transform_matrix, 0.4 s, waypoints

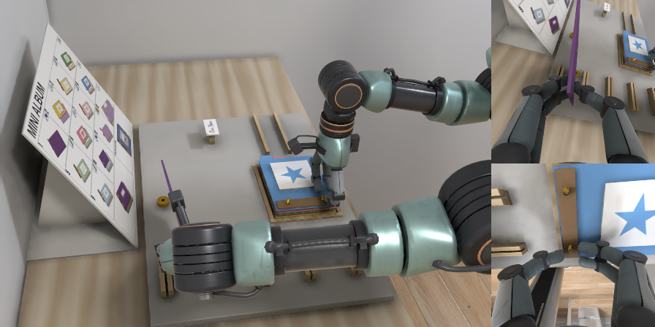R 334 -224 849, 1 2 -100, -1 -100 -2, 18, tips 0 -21 130, 12 15 131, -12 15 131. L 616 -35 933, 1 -75 -66, -98 -14 14, 0, tips 0 7 144, 12 -7 146, -12 -7 146. Base. Camera 669 601 1554, -17 -79 -59, -98 19 3
right matrix: 1.000 -0.008 0.008 0.334 -0.008 -1.000 0.016 -0.224 0.008 -0.016 -1.000 0.849; gripper: 0.018; thumb: 0.000 -0.021 0.130; index: 0.012 0.015 0.131; middle: -0.012 0.015 0.131
left matrix: 0.193 -0.981 0.011 0.616 -0.649 -0.136 -0.748 -0.035 0.736 0.137 -0.663 0.933; gripper: 0.000; thumb: 0.000 0.007 0.144; index: 0.012 -0.007 0.146; middle: -0.012 -0.007 0.146
base: 0.000 0.000 0.000

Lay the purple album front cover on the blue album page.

right matrix: 0.989 0.143 0.030 0.345 0.142 -0.989 0.040 -0.219 0.035 -0.035 -0.999 0.890; gripper: 0.061; thumb: 0.000 -0.040 0.140; index: 0.012 0.044 0.146; middle: -0.012 0.044 0.146
left matrix: 0.582 -0.798 -0.155 0.568 -0.545 -0.242 -0.803 -0.052 0.603 0.552 -0.576 0.935; thumb: 0.000 -0.013 0.133; index: 0.012 0.009 0.137; middle: -0.012 0.009 0.138
